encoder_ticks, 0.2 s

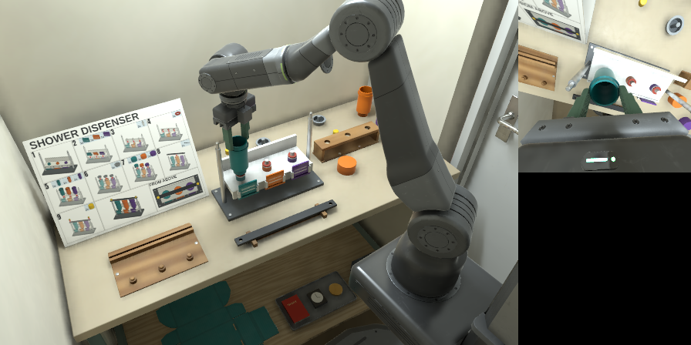R joints -28 36 75 0 69 -168, 560 197 220, 0 0 -100, 28 -96 0, 51. Torso joints 511. Base. Camera -230 614 907, 63 -39 -67, -54 -84 -3
1725,2459,2897,2048,2836,136,51,511,0,0,2048

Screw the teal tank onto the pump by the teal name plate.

1726,2462,2902,2048,2828,135,41,511,0,0,2048
